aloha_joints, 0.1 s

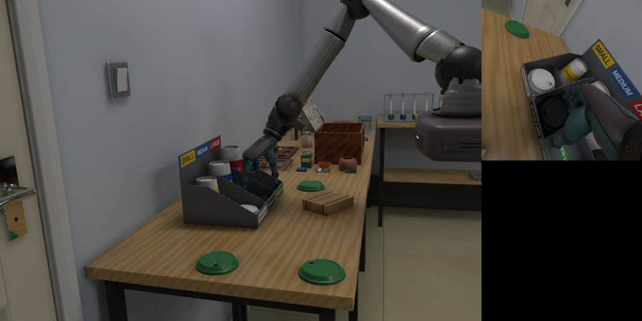R joints 31 56 26 98 -134 -16 74, 574 -6 77, -1 0 -100, 73 68 -1, 61, tips 15 -5 124, 15 99 125, 6 43 74, -10 40 66, -21 40 59. Torso joints 762. Base. Camera 229 1168 427, 31 -92 -22, -95 -31 -5
[0.548, 0.981, 0.446, 1.706, -2.339, -0.273, 1.295, 0.64, 0.015, -0.005, 0.124, 0.015, 0.099, 0.125, 0.006, 0.043, 0.074, -0.010, 0.040, 0.066, -0.021, 0.040, 0.059, 0.762, 0.000, 0.000, 0.000]

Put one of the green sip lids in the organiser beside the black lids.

[0.725, 0.942, 0.514, 1.822, -2.384, -0.266, 1.230, 0.64, 0.015, -0.005, 0.124, 0.015, 0.099, 0.125, 0.006, 0.043, 0.074, -0.010, 0.040, 0.066, -0.022, 0.040, 0.059, 0.762, 0.000, 0.000, 0.000]
